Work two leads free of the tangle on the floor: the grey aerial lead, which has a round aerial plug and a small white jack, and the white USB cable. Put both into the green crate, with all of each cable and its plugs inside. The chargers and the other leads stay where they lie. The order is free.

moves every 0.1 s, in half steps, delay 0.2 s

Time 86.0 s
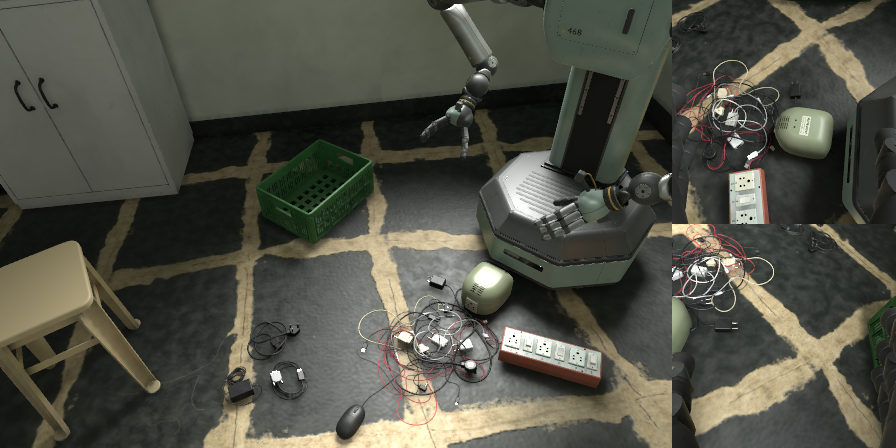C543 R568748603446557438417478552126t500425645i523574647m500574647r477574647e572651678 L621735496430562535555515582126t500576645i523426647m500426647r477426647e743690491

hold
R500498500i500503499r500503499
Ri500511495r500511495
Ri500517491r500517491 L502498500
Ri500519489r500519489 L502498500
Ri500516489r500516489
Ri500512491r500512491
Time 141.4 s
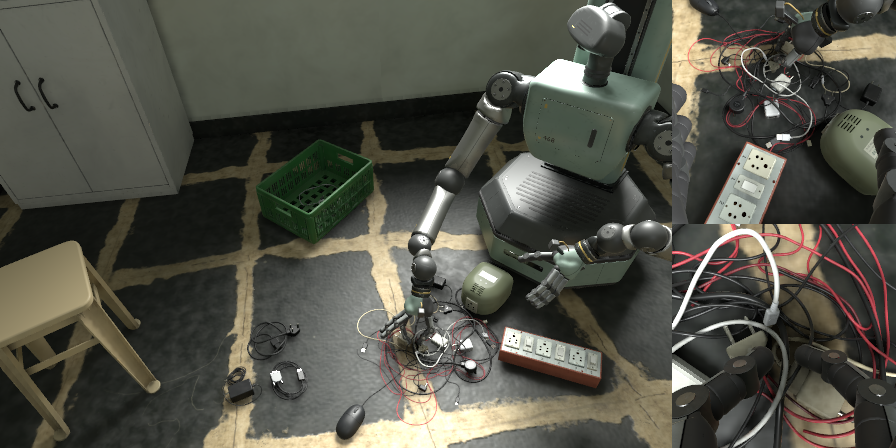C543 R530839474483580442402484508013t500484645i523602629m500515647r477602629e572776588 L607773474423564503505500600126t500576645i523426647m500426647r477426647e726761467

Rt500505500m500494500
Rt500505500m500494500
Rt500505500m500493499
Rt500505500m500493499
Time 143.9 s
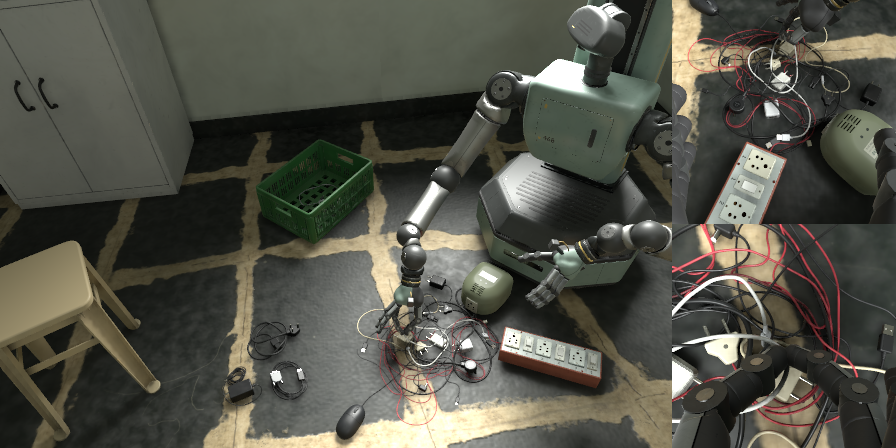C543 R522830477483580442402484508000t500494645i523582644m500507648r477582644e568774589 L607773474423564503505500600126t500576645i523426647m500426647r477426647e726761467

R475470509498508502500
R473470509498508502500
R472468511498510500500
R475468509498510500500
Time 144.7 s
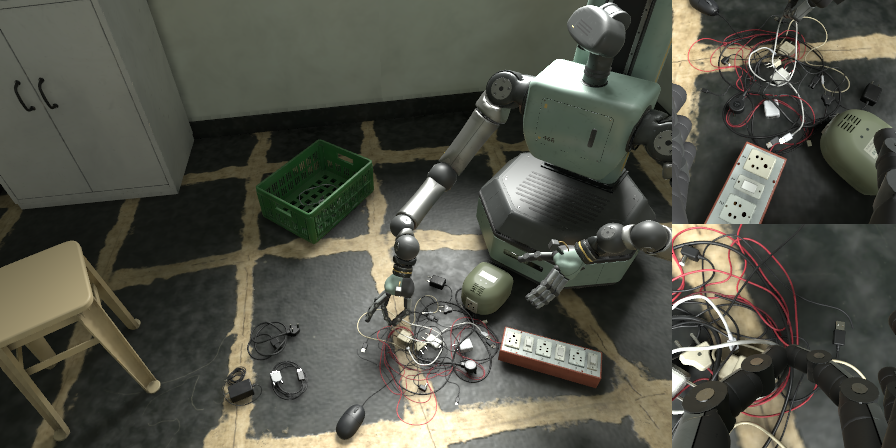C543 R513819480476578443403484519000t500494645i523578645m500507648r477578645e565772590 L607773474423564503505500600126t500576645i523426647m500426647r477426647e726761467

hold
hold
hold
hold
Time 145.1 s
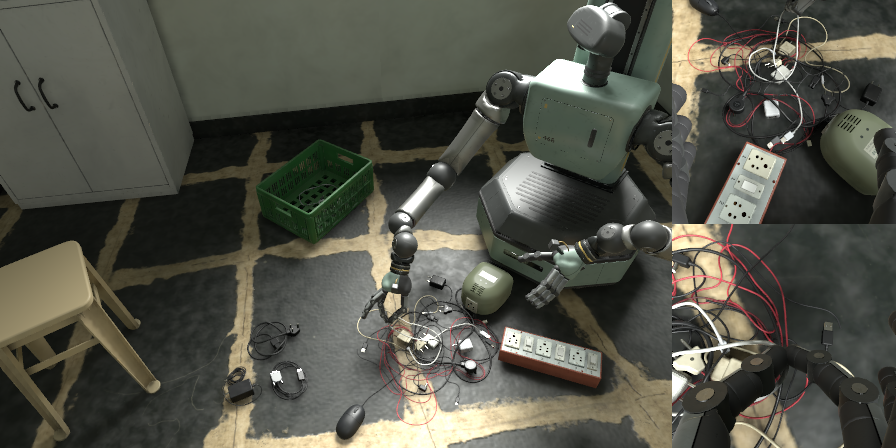C543 R511817480474578443404484521000t500494645i523578645m500507648r477578645e565772591 L607773474423564503505500600126t500576645i523426647m500426647r477426647e726761467

hold
hold
hold
R500500498
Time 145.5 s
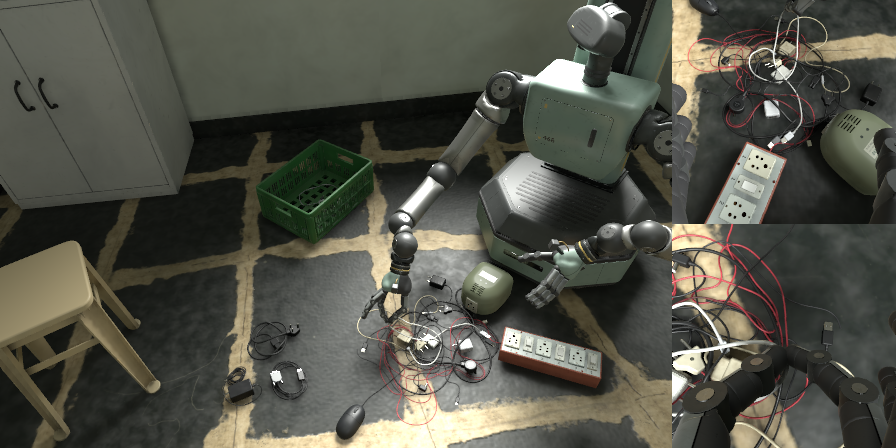C543 R511817480474578443404484521000t500494645i523578645m500507648r477578645e565772591 L607773474423564503505500600126t500576645i523426647m500426647r477426647e726761467

R500512488498498500500
R499524476496494499500
R498532467496492499500
R498532466496492501500
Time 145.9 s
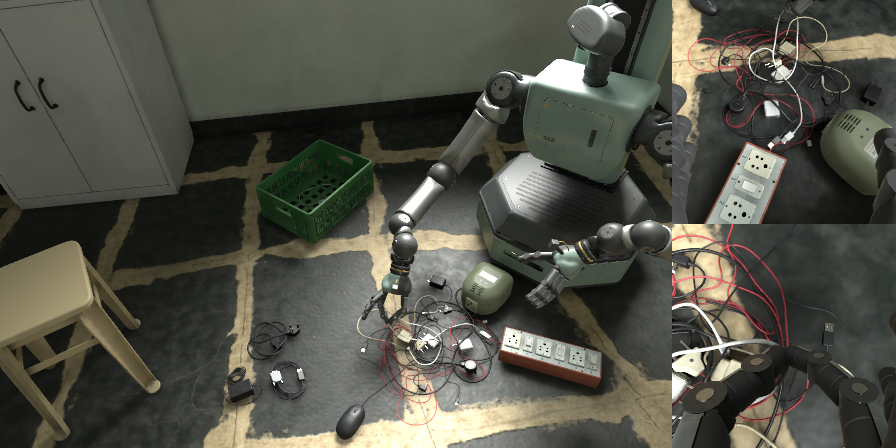C543 R511819479475578442404484521000t500494645i523578645m500507648r477578645e565771590 L607773474423564503505500600126t500576645i523426647m500426647r477426647e726761467

R498534469496494501500
R497536473496492501500
R501534478496492501500
R500532482496492501500
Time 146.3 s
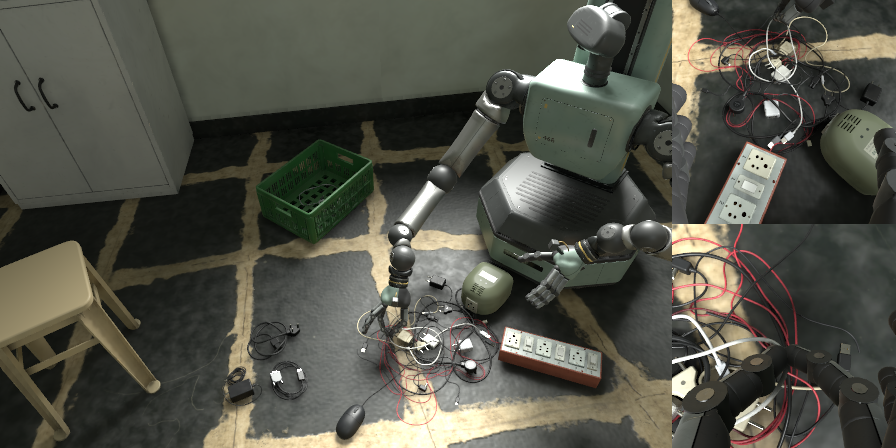C543 R510826472478576439403484516000t500494645i523578645m500507648r477578645e565769584 L607773474423564503505500600126t500576645i523426647m500426647r477426647e726761467

R500530486496492501500
R500526488496492499500
R501518494498494500500
hold
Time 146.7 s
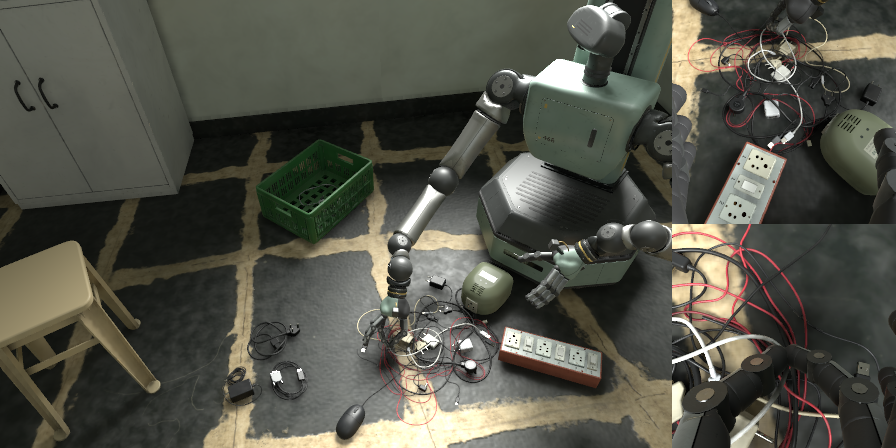C543 R510834468481574435402484510000t500494645i523578645m500507648r477578645e564767578 L607773474423564503505500600126t500576645i523426647m500426647r477426647e726761467

hold
hold
hold
Rt500504497i500506497m500489494r500506497
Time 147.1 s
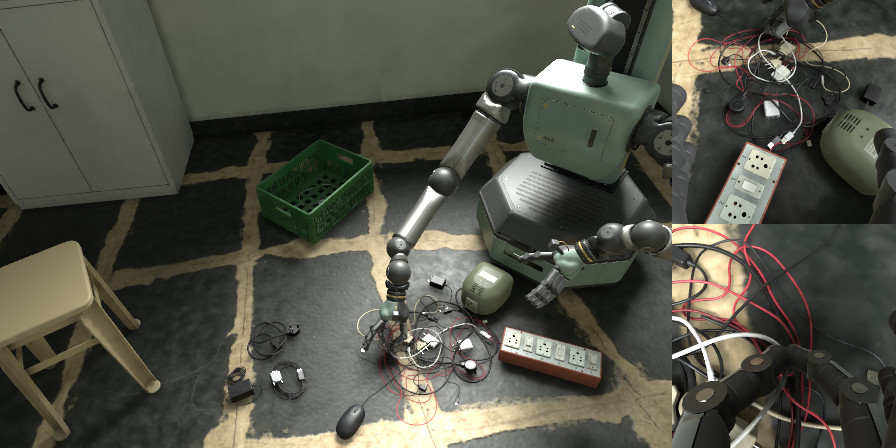C543 R510836467483573434402484508000t500494645i523578645m500507648r477578645e564766576 L607773474423564503505500600126t500576645i523426647m500426647r477426647e726761467

Rt500495499i500514492m500501498r500514492
Rt500489500i500519489m500508499r500519489
Rt500488500i500517489m500510499r500517489
Ri500512491r500511491
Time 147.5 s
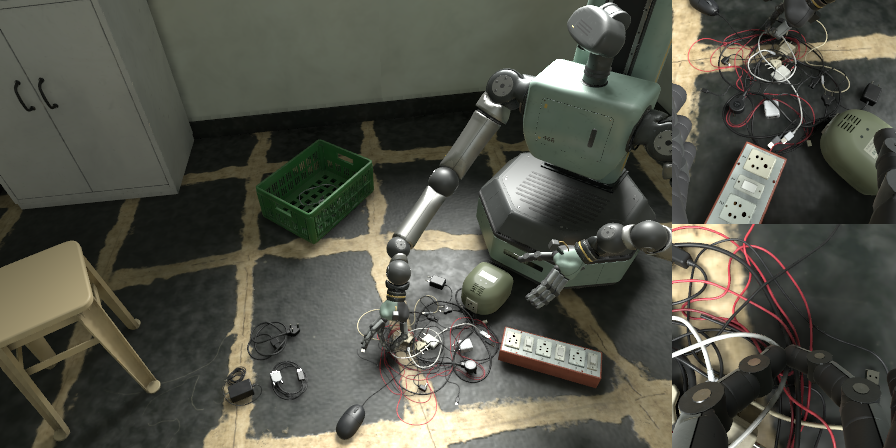C543 R510836467483573434402484508000t500492645i523587640m500508647r477587640e564766576 L607773474423564503505500600126t500576645i523426647m500426647r477426647e726761467

Rt500495500m500504500r500506495
Rt500498500
hold
hold
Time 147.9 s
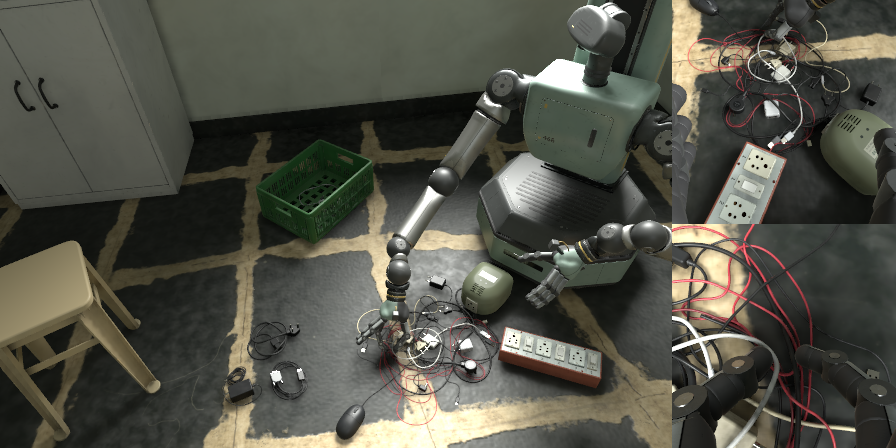C543 R510836467483573434402484508016t500482645i523602630m500516646r477602629e564766576 L607773474423564503505500600126t500576645i523426647m500426647r477426647e726761467

R510488501
R518478504
R520464505500502500500
R520454503500504500500e501512524
R522462499502514500500
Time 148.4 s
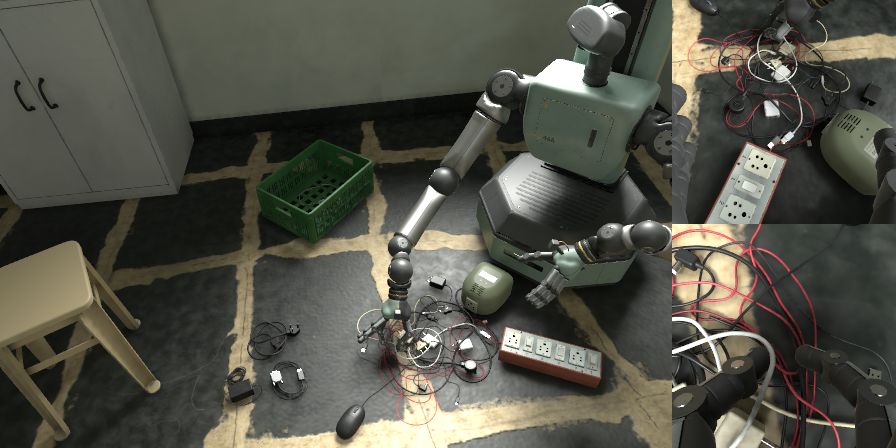C543 R512834467483574434402484508016t500482645i523602630m500516646r477602629e565767578 L607773474423564503505500600126t500576645i523426647m500426647r477426647e726761467

R527480497504528501500
R535492494504536501500
R539496495504538502500
R539496495506538503500
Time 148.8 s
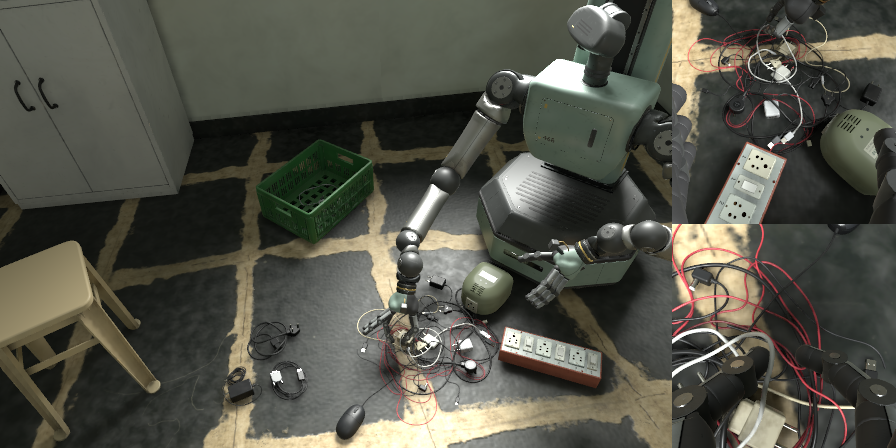C543 R517827468476575438403484518016t500482645i523602630m500516646r477602629e568771583 L607773474423564503505500600126t500576645i523426647m500426647r477426647e726761467

R539496495506538503500
R541496495506538503500
R541496495506538503500
R539496495506538503500
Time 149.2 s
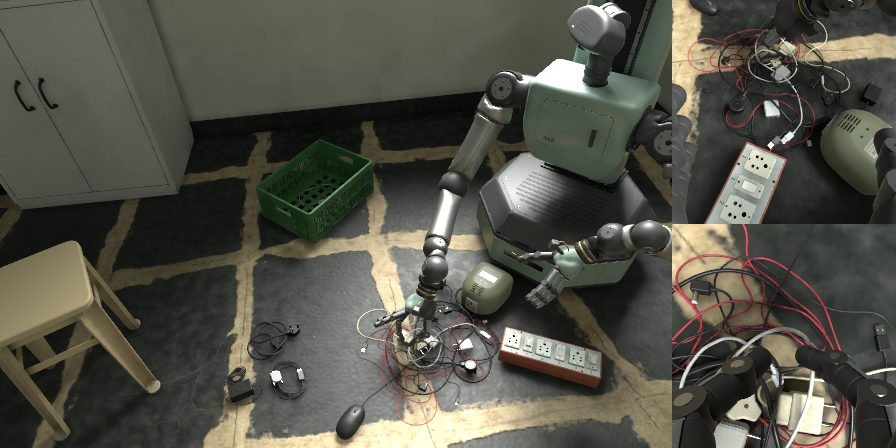C543 R525827467459576450412482544016t500482645i523602630m500516646r477602629e575775582 L607773474423564503505500600126t500576645i523426647m500426647r477426647e726761467

R537496495506538503500
R535496494504536502500
R535496494504534502500
R527496497504526501500e508480457
